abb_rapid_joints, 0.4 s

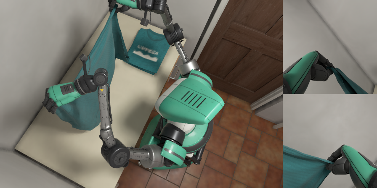R joints 125 34 -40 80 55 -94 24, 534 -207 1470, 61 8 -79, 78 10 62, 0, tips 14 41 125, 21 53 126, 6 52 126, -12 47 121, -28 49 110. L joints 141 26 -74 70 27 -114 49, 535 276 1467, 42 50 -76, -50 -58 -65, 0, tips 17 -47 122, 23 -55 127, 3 -46 125, -13 -47 122, -28 -49 109. Torso joints 214. Base. Camera 143 349 2187, 14 -33 -93, -90 -43 2
T_ROB_R: MoveAbsJ [124.9,33.9,-39.5,80.0,54.9,-93.7,24.2], vmax, fine, tool0;
T_ROB_R: g_MoveTo 0.0;
T_ROB_R: Set_thumb [14.2,41.4,125.1];
T_ROB_R: Set_index [20.8,53.3,126.3];
T_ROB_R: Set_middle [5.9,52.2,125.5];
T_ROB_R: Set_ring [-12.5,47.0,121.4];
T_ROB_R: Set_little [-28.0,49.3,109.5];
T_ROB_L: MoveAbsJ [140.9,26.0,-73.8,69.7,26.8,-114.2,49.3], vmax, fine, tool0;
T_ROB_L: g_MoveTo 0.0;
T_ROB_L: Set_thumb [16.7,-47.1,122.5];
T_ROB_L: Set_index [23.0,-55.3,127.1];
T_ROB_L: Set_middle [3.0,-46.3,125.1];
T_ROB_L: Set_ring [-12.7,-46.9,121.9];
T_ROB_L: Set_little [-27.6,-49.1,109.3];
Set_torso [213.5];
Set_base [0.0,0.0,0.0];

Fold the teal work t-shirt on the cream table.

T_ROB_R: MoveAbsJ [125.3,34.2,-39.2,81.0,55.2,-94.5,24.6], vmax, fine, tool0;
T_ROB_R: Set_thumb [20.5,80.9,102.6];
T_ROB_R: Set_index [19.3,30.4,115.2];
T_ROB_R: Set_middle [5.2,40.5,119.7];
T_ROB_R: Set_ring [-12.4,46.9,121.1];
T_ROB_R: Set_little [-27.9,49.8,109.5];
T_ROB_L: MoveAbsJ [141.5,26.5,-73.5,71.0,26.9,-115.1,49.2], vmax, fine, tool0;
T_ROB_L: Set_thumb [19.6,-77.1,104.8];
T_ROB_L: Set_index [18.0,-26.7,113.4];
T_ROB_L: Set_middle [5.3,-37.1,119.7];
T_ROB_L: Set_ring [-12.7,-47.6,121.7];
T_ROB_L: Set_little [-27.5,-49.5,109.2];
Set_base [-19.1,0.0,0.0];
